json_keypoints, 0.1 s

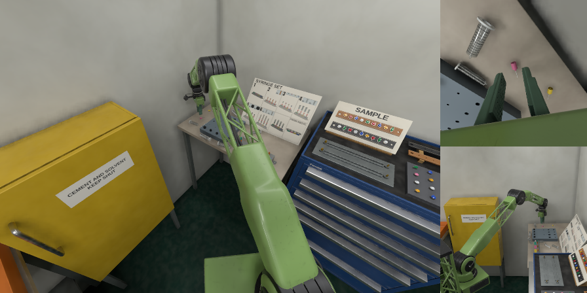R 1085 234 50, 1 -2 -100, 95 30 0, 29. Base. Head -5 44. Camera 21 187 741, 72 -6 -69, -9 -100 0
{"arm": {"points": [1083.6, 236.5, 170.0, 1061.1, 226.8, 50.0, 1108.1, 241.8, 50.1]}, "base": [0.0, 0.0, 0.000], "head": [-0.090, 0.768]}

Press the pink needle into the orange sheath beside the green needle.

{"arm": {"points": [1081.9, 244.7, 162.6, 1061.8, 227.5, 43.0, 1108.8, 242.4, 43.1]}, "base": [-0.1, 0.1, 0.000]}
